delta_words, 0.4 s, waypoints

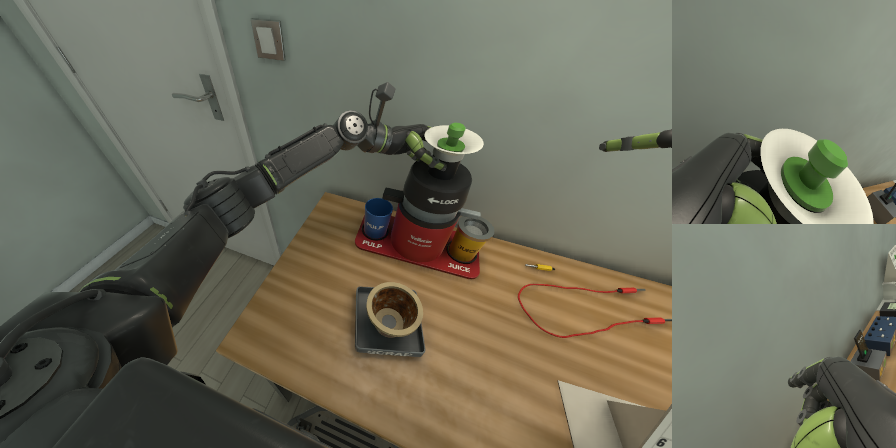R 441 185 319, 3 58 82, 100 -1 -3, 72, tips 15 -12 123, 15 106 124, 6 44 74, -10 40 66, -21 39 59. L 239 316 494, 79 38 -49, -53 1 -85, 52, tips 18 -14 124, 25 -80 126, 7 -81 125, -10 -43 56, -22 -41 51. Base. Head 21 47. Camera 614, 0 73 68, 100 0 0

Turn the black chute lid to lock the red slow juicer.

R right 0t500500500i500500500m500500500r500500500l500501500 L down 6 cw 8 tipleft 1 close 15t499469493i498515498m499516497r500500500l501501501 B500500500
